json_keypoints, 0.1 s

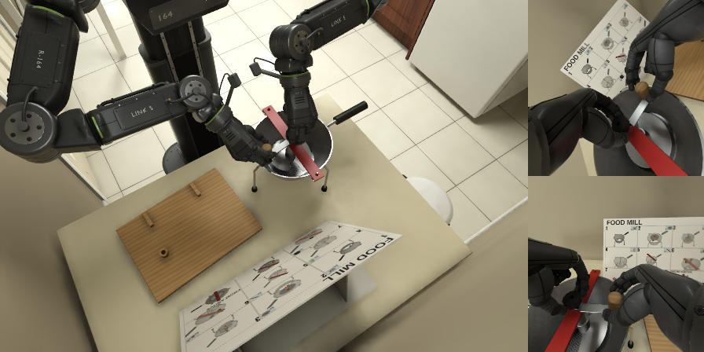R 460 -7 183, 16 65 -75, 97 -24 0, 28, tips 13 19 104, 20 60 106, 5 60 105, -9 34 55, -18 33 50. L 459 63 185, 0 0 -100, -95 33 0, 24, tips 12 -20 105, 20 -56 106, 6 -56 106, -8 -33 55, -18 -33 50. Base. Camera 827 -235 857, -41 24 -88, 53 85 -1
{"right": {"points": [441.0, -84.3, 272.6, 436.3, -1.0, 183.0, 483.2, -12.5, 183.0], "thumb": [12.8, 19.0, 104.3], "index": [20.2, 60.1, 105.7], "middle": [5.0, 59.7, 105.4], "ring": [-8.7, 33.8, 55.0], "little": [-18.3, 32.7, 50.0]}, "left": {"points": [459.1, 62.9, 304.9, 438.4, 70.2, 184.9, 479.5, 56.0, 184.9], "thumb": [12.2, -19.8, 105.1], "index": [20.4, -56.1, 105.9], "middle": [5.5, -55.8, 105.6], "ring": [-8.4, -33.4, 55.1], "little": [-18.0, -32.6, 49.7]}, "base": [0.0, 0.0, 0.000]}

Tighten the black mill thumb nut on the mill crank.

{"right": {"points": [441.1, -84.3, 272.5, 436.7, -1.1, 182.9, 483.0, -12.4, 182.9], "thumb": [13.0, 19.2, 104.3], "index": [20.1, 60.2, 105.7], "ring": [-8.8, 33.8, 55.1], "little": [-18.0, 32.7, 50.1]}, "left": {"points": [459.1, 62.7, 304.3, 446.5, 68.5, 184.3, 471.4, 57.1, 184.3], "thumb": [13.7, -31.7, 101.6], "index": [19.3, -50.6, 103.8], "middle": [5.5, -51.9, 103.6], "ring": [-8.4, -33.9, 53.1], "little": [-17.5, -32.6, 48.2]}}
